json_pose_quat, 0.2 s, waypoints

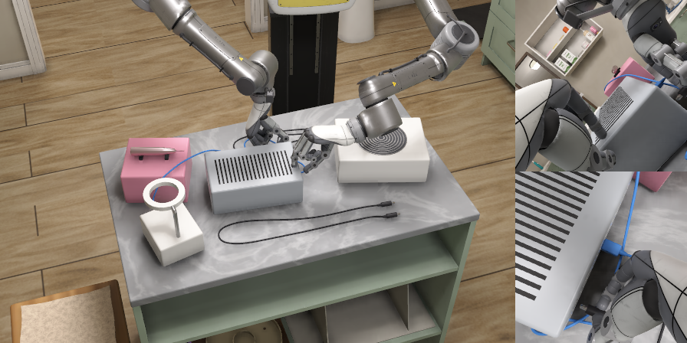R 581 -154 36, 20 62 -76, 3 -78 -62, 0, tips 18 40 122, 19 61 124, 7 48 67, -11 47 60. L 712 -111 89, 24 -53 -81, 8 85 -53, 8, tips 16 -34 134, 16 -69 136, 7 -47 80, -11 -43 72. Base. Camera 2025 -300 1338, -72 4 -69, 8 100 -3
{"right": {"position": [0.581, -0.154, 0.036], "rotation": [0.330, -0.939, 0.020, -0.097], "gripper": 0.000, "thumb": [0.018, 0.040, 0.122], "index": [0.019, 0.061, 0.124], "middle": [0.007, 0.048, 0.067], "ring": [-0.011, 0.047, 0.060]}, "left": {"position": [0.712, -0.111, 0.089], "rotation": [0.126, 0.007, 0.953, -0.277], "gripper": 0.008, "thumb": [0.016, -0.034, 0.134], "index": [0.016, -0.069, 0.136], "middle": [0.007, -0.047, 0.080], "ring": [-0.011, -0.043, 0.072]}, "base": [0.000, 0.000, 0.000]}

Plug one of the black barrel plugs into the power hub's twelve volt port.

{"right": {"position": [0.585, -0.154, 0.037], "thumb": [0.019, 0.050, 0.119], "index": [0.021, 0.052, 0.119], "middle": [0.007, 0.048, 0.068]}, "left": {"position": [0.711, -0.111, 0.084], "rotation": [0.125, 0.008, 0.953, -0.274], "gripper": 0.005, "index": [0.017, -0.063, 0.135], "middle": [0.007, -0.047, 0.081], "ring": [-0.011, -0.044, 0.072]}}
